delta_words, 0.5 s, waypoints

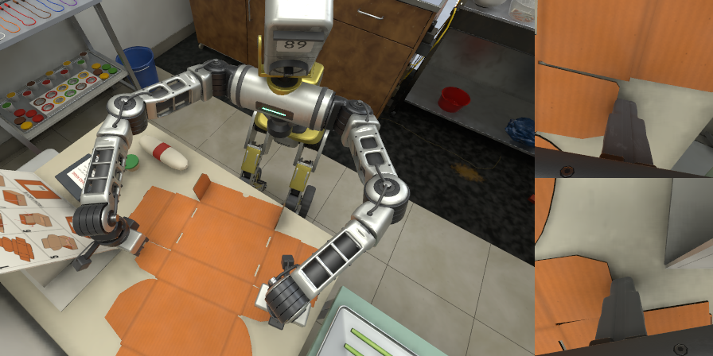R -334 711 193, 0 100 0, -93 0 36, 0. L 52 710 47, 1 100 0, 93 -1 -36, 0. Base. Camera 728, 3 86 51, 100 -3 0

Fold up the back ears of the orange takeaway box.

R right 26 up 40 near 9 tipnear 6 tipright 15 L left 25 up 40 away 10 tipaway 5 tipleft 15 B500500500
